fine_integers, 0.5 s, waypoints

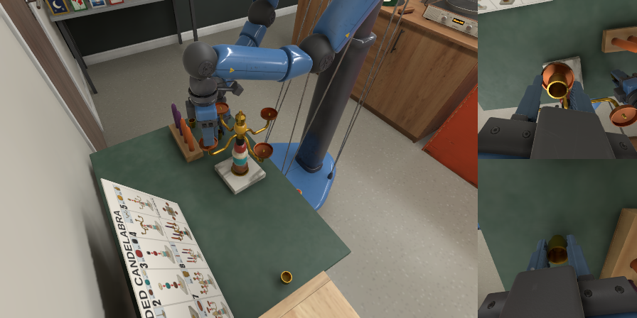R 467 -44 779, 0 0 -100, 98 18 0, 29. L 597 161 1014, 2 0 -100, -33 -95 0, 43. Base. Camera 783 640 1519, -33 -55 -77, -86 51 0
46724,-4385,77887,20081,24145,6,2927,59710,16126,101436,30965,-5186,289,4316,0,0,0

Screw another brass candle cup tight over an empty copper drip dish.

40927,-2592,85261,16962,26877,453,1939,54725,21413,104927,31048,-2240,2844,4316,-5,5,3
